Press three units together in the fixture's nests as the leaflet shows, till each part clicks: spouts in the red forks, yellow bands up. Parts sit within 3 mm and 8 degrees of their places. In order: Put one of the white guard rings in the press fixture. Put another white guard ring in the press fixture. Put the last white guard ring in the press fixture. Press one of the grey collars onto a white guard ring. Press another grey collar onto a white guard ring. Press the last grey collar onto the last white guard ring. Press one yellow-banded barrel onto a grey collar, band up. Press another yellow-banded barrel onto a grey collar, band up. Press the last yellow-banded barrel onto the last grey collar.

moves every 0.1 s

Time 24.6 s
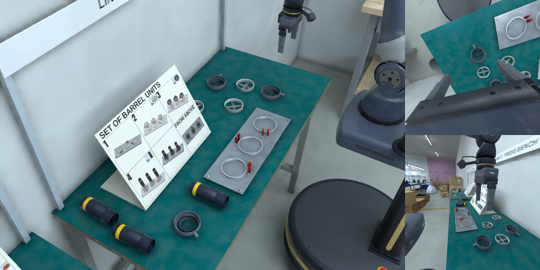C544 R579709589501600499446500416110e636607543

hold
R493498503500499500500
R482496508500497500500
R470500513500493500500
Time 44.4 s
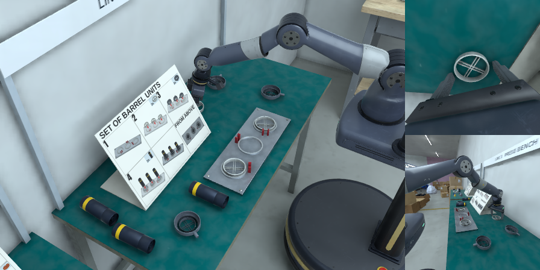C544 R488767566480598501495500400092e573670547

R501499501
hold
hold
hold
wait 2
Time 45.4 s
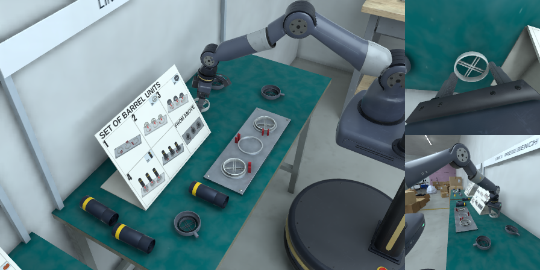C544 R496759560479598501498500400076e577658545

R538483467500495500500
R538486465500494499500
R537488463500494499500
R537489462499494500500
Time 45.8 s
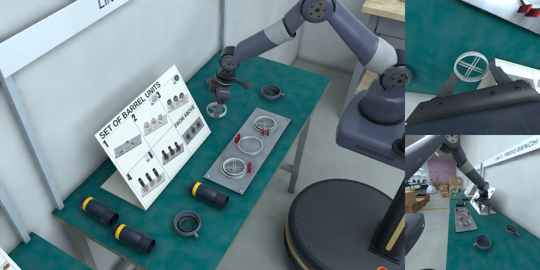C544 R512754544479598499507501400076e586640537

R536491462499493500500
R535492461500493499500
R534492460500494499500
R533493460499494500500
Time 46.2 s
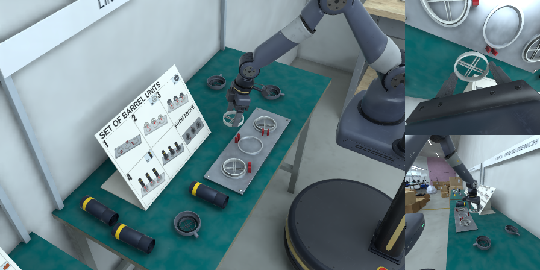C544 R527750527480598497517501401076e594629528

R533494459499494500500
R531496459500494500500
R526506464500495500500
R520516472499496500500
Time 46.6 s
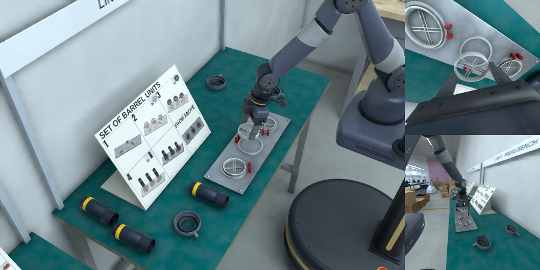C544 R540751511480598496524501403076e600624520

R512519485
R505517495
R501511500
R500504501
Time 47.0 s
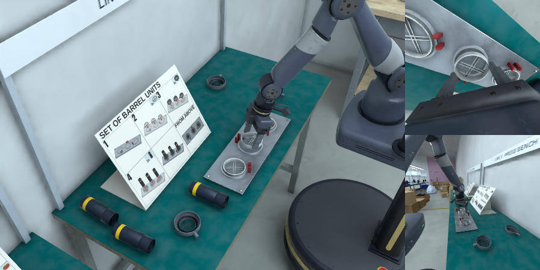C544 R542758508480598495526500403076e597627517

R500501501
hold
hold
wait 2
R501505501
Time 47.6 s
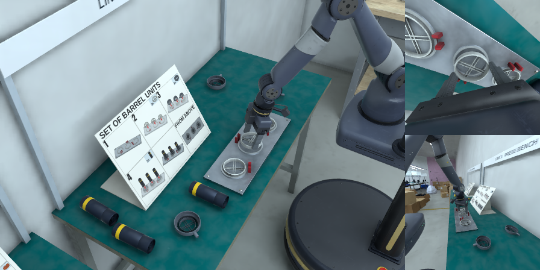C544 R541758508480598495526500403076e596627517

R500510502
R500511502
R500509501
R501506500
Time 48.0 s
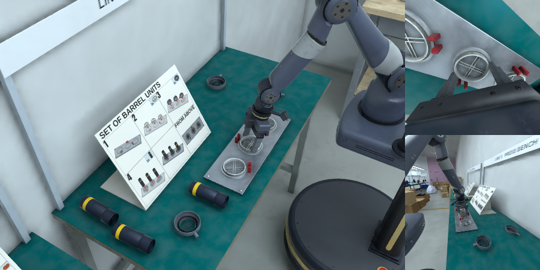C544 R541763508480598495526500403076e593630517

R501503500
hold
hold
hold
R501500501500500500519
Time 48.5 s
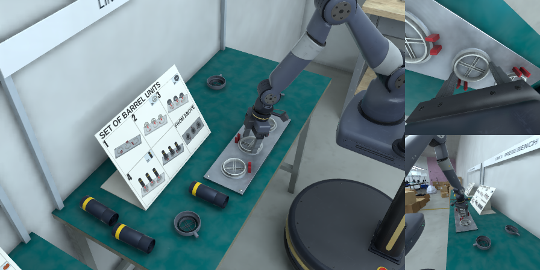C544 R541764508480598495526500403076e592631517

hold
R501499500
R501499500
hold
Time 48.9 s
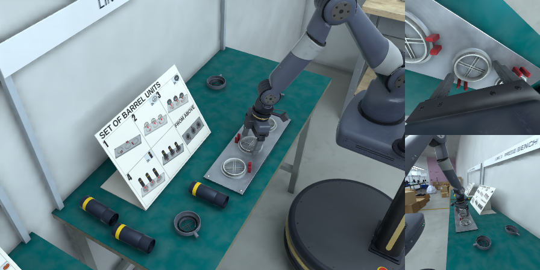C544 R541764508480598495526500403095e592631517

hold
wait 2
R504491509500502499500
R508484520500504499500
R513483533499507498500
